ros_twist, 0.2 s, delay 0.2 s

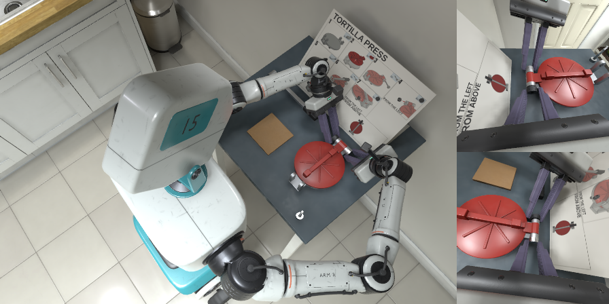R 595 -135 30, 15 53 -84, 98 0 18, 22. L 591 -43 29, -13 -65 -75, -98 -3 19, 31. Base. Camera 17 -288 1241, 19 32 -93, 80 -60 -4

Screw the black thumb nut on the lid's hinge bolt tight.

right_twist: {linear: {x: 0.000, y: 0.000, z: 0.000}, angular: {x: 0.00, y: 0.00, z: 0.00}}
right_gripper: {position: 0.000}
left_twist: {linear: {x: 0.000, y: 0.000, z: 0.000}, angular: {x: 0.00, y: 0.00, z: 0.00}}
left_gripper: {position: 0.000}
cmd_vel: {linear: {x: 0.000, y: 0.000}, angular: {z: 0.00}}
